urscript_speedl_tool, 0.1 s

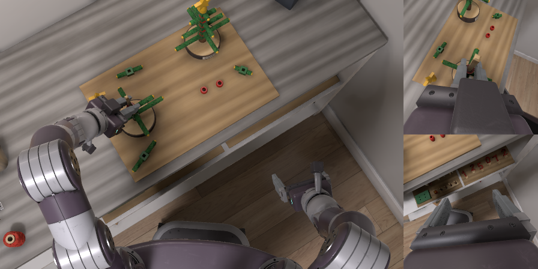R 247 1193 168, -17 80 57, 96 0 29, 94. L -181 1185 352, 51 69 52, 71 -1 -70, 21. Base. Camera 2163, 1 97 22, 100 -1 0

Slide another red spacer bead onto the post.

speedl(in_tool([0.000, 0.000, 0.000, 0.00, 0.00, 0.00]), a=5) # right
rq_move(0) # right
speedl(in_tool([-0.015, -0.002, 0.016, 0.00, 0.00, 0.00]), a=5) # left
rq_move(255) # left
set_base([0.000, 0.000, 0.00])
